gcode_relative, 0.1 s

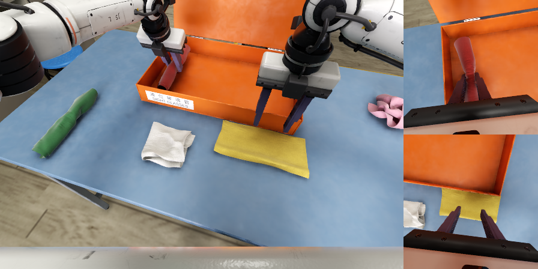R 431 -173 98, 0 0 -100, -29 -96 0, 61. L 726 94 51, 39 -12 -91, -29 -96 0, 26. Base. Head 0 55. Camera 142 0 460, 57 0 -82, 0 -100 0

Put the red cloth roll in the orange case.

T2 G91 G1 X1.2 Y3.9 Z-3.9 A0.0 B0.0 C0.0 S18.4
